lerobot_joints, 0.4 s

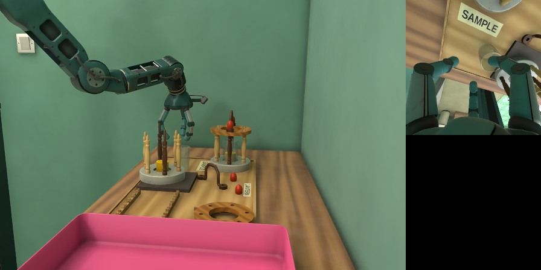R joints -58 34 68 24 -69 142, 331 480 122, 0 1 -100, 8 -100 -1, 65, tips 0 -41 152, 35 20 153, -35 20 152. Torso joints 762. Base. Camera 849 -670 387, -34 92 -21, 94 35 1
{"j1.pos": -57.9, "j2.pos": 33.8, "j3.pos": 68.0, "j4.pos": 24.2, "j5.pos": -69.3, "j6.pos": 141.6, "grip.pos": 44, "thumb_x.pos": 0.0, "thumb_y.pos": -40.6, "thumb_z.pos": 152.3, "index_x.pos": 35.5, "index_y.pos": 20.5, "index_z.pos": 152.7, "middle_x.pos": -35.3, "middle_y.pos": 20.4, "middle_z.pos": 152.2, "t1.pos": 762.2, "forward.pos": 0.0, "left.pos": 0.0, "turn_left.pos": 0.0}

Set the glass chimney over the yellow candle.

{"j1.pos": -57.5, "j2.pos": 33.5, "j3.pos": 67.1, "j4.pos": 24.5, "j5.pos": -68.3, "j6.pos": 140.7, "grip.pos": 44, "thumb_x.pos": 0.0, "thumb_y.pos": -40.6, "thumb_z.pos": 152.3, "index_x.pos": 35.6, "index_y.pos": 20.5, "index_z.pos": 152.6, "middle_x.pos": -35.0, "middle_y.pos": 20.2, "middle_z.pos": 152.2, "t1.pos": 762.2, "forward.pos": -0.2, "left.pos": 0.0, "turn_left.pos": 0.0}
